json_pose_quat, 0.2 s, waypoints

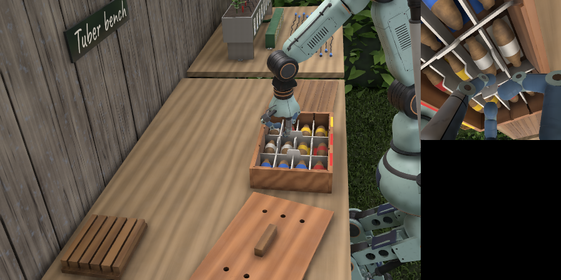R 329 160 86, 2 -14 -99, 62 -77 12, 10, tips 0 0 147, 17 9 109, -16 9 108. Base. Camera -30 1434 846, 38 -77 -50, -91 -40 -9
{"arm": {"position": [0.329, 0.160, 0.086], "rotation": [0.068, 0.942, 0.329, -0.015], "gripper": 0.010, "thumb": [0.000, 0.000, 0.147], "index": [0.017, 0.009, 0.109], "middle": [-0.016, 0.009, 0.108]}, "base": [0.000, 0.000, 0.000]}

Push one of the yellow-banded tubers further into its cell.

{"arm": {"position": [0.314, 0.161, 0.079], "rotation": [0.028, 0.995, 0.091, -0.008], "index": [0.017, 0.009, 0.108], "middle": [-0.017, 0.009, 0.108]}}
